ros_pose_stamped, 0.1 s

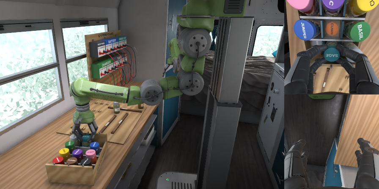R 150 -595 169, 0 0 -100, 100 2 0, 126, tips 18 -74 147, 18 74 147, -18 74 147, -18 -74 147. L 548 279 87, 0 0 -100, 100 6 0, 18, tips 19 17 145, 18 -17 146, -18 -16 146, -18 17 146. Base. Camera 169 1059 634, 13 -92 -37, -99 -14 0
right_pose: {position: {x: 0.1500, y: -0.5946, z: 0.1694}, orientation: {x: -0.699, y: -0.715, z: -0.001, w: 0.002}}
right_gripper: {position: 0.1261}
right_thumb: {thumb_x: 0.0184, thumb_y: -0.0739, thumb_z: 0.1467}
right_index: {index_x: 0.0184, index_y: 0.0737, index_z: 0.1467}
right_middle: {middle_x: -0.0184, middle_y: 0.0737, middle_z: 0.1467}
right_ring: {ring_x: -0.0184, ring_y: -0.0737, ring_z: 0.1467}
left_pose: {position: {x: 0.5476, y: 0.2788, z: 0.0875}, orientation: {x: 0.684, y: 0.729, z: -0.001, w: 0.001}}
left_gripper: {position: 0.0181}
left_thumb: {thumb_x: 0.0189, thumb_y: 0.0172, thumb_z: 0.1451}
left_index: {index_x: 0.0184, index_y: -0.0169, index_z: 0.1457}
left_middle: {middle_x: -0.0184, middle_y: -0.0163, middle_z: 0.1457}
left_ring: {ring_x: -0.0184, ring_y: 0.0169, ring_z: 0.1459}
base: {forward: 0.0000, left: 0.0000, turn_left: 0.000}

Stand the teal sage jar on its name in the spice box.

right_pose: {position: {x: 0.1504, y: -0.5946, z: 0.1694}, orientation: {x: -0.699, y: -0.715, z: -0.001, w: 0.002}}
right_ring: {ring_x: -0.0184, ring_y: -0.0736, ring_z: 0.1467}
left_pose: {position: {x: 0.5470, y: 0.2795, z: 0.0860}, orientation: {x: 0.684, y: 0.729, z: -0.001, w: 0.001}}
left_gripper: {position: 0.0191}
left_thumb: {thumb_x: 0.0187, thumb_y: 0.0184, thumb_z: 0.1452}
left_index: {index_x: 0.0184, index_y: -0.0181, index_z: 0.1457}
left_middle: {middle_x: -0.0184, middle_y: -0.0175, middle_z: 0.1458}
left_ring: {ring_x: -0.0184, ring_y: 0.0183, ring_z: 0.1461}
